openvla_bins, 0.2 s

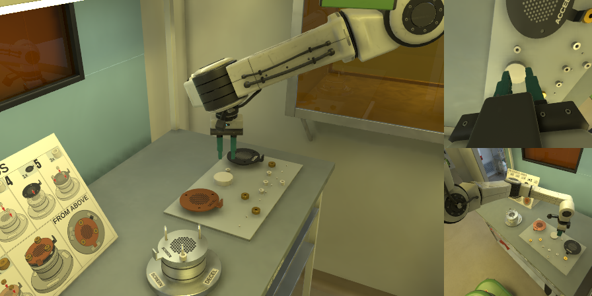R 14 18 1291, 1 89 45, 100 0 -1, 28. Base. Camera 688, 0 -89 -45

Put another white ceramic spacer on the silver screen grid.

131 138 152 128 128 128 75 128 128 128
